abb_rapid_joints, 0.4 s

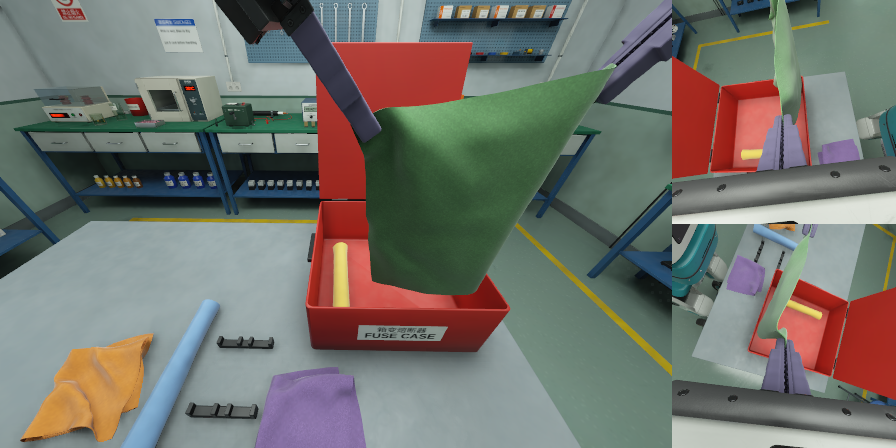R joints 150 46 -117 64 -38 108 -74, 438 -286 1296, 12 43 -89, 97 15 20, 2. L joints 119 25 -72 84 -58 84 -16, 429 -33 1258, 11 -59 -80, -99 -7 -9, 2. Torso joints 333. Base. Head 0 36. Camera 157 0 1317, 81 0 -59, 0 -100 0
T_ROB_R: MoveAbsJ [150.3,46.1,-117.0,64.3,-37.8,107.7,-73.7], vmax, fine, tool0;
T_ROB_R: g_MoveTo 2.0;
T_ROB_L: MoveAbsJ [119.5,24.7,-72.4,83.6,-57.7,83.6,-16.0], vmax, fine, tool0;
T_ROB_L: g_MoveTo 1.9;
Set_torso [332.6];
Set_base [0.0,0.0,0.0];
Set_head [0.1,36.1];

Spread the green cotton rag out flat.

T_ROB_R: MoveAbsJ [152.4,48.9,-118.9,65.7,-38.0,109.2,-65.1], vmax, fine, tool0;
T_ROB_R: g_MoveTo 0.1;
T_ROB_L: MoveAbsJ [126.0,19.2,-75.5,74.3,-54.8,91.2,-18.9], vmax, fine, tool0;
T_ROB_L: g_MoveTo 0.4;
Set_head [0.1,36.2];
